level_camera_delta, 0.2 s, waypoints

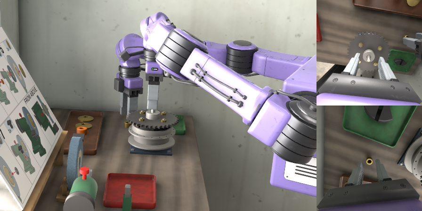R -65 538 1594, 0 100 0, 50 0 -87, 38. L 10 447 1435, 0 100 0, 0 0 100, 54. Camera 585, 2 30 95, 100 -6 0

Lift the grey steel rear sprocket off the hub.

R500476499500500500500 L503527500500500500500
